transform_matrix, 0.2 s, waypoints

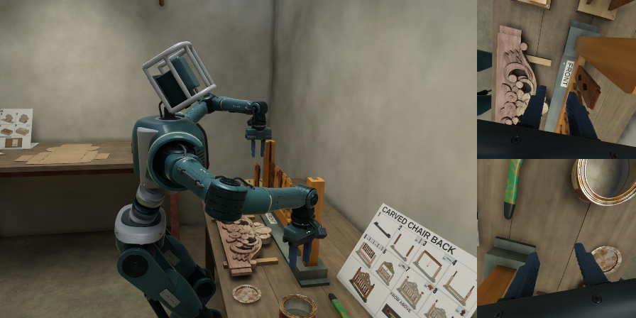R 400 -370 840, 0 0 -100, -88 -48 0, 50. L 418 258 1007, 1 -1 -100, 100 -1 1, 30. Base. Camera 30 -1269 1419, 18 95 -27, 98 -19 2
right matrix: 0.481 -0.877 -0.001 0.400 -0.877 -0.481 0.001 -0.370 -0.001 0.000 -1.000 0.840; gripper: 0.050
left matrix: 0.007 1.000 0.009 0.418 1.000 -0.007 -0.006 0.258 -0.006 0.009 -1.000 1.007; gripper: 0.030
base: 0.000 0.000 0.000

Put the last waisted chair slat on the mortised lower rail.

right matrix: 0.481 -0.877 -0.001 0.400 -0.877 -0.481 0.000 -0.370 0.000 0.001 -1.000 0.840
left matrix: 0.006 1.000 0.004 0.416 1.000 -0.006 0.000 0.322 0.000 0.004 -1.000 1.005
